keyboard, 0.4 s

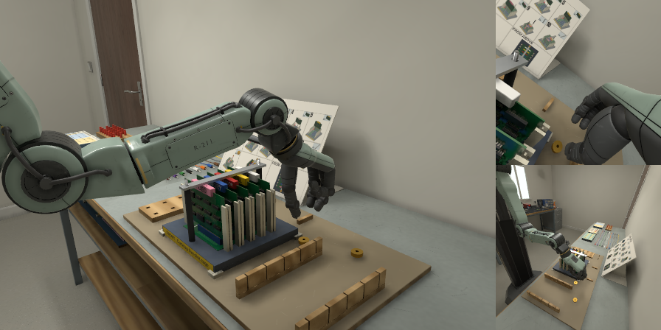R 111 341 732, 3 100 3, 79 -4 62, 36, tips 19 29 149, 31 84 150, 8 84 150, -14 48 80. Base. Camera 447, -1 32 95, 100 4 0

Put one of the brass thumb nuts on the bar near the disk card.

> f18
